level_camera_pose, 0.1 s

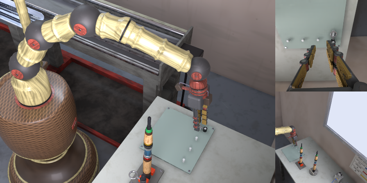R 246 1070 785, 14 99 -10, 52 2 85, 32. Camera 1166, 0 75 67, 100 0 0
R561767446514599490552502585032

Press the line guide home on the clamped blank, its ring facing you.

R568774451515598490552501585029
